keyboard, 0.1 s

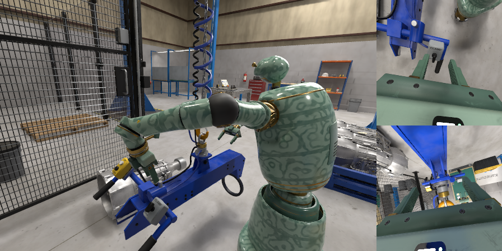R 287 459 1166, -62 54 -57, 66 -3 -75, 100. L -124 373 557, 27 94 22, 65 -1 -76, 45. Base. Camera 1160, 1 29 96, 100 -3 0

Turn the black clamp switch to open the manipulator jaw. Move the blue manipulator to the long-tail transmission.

R> f8 L> f8
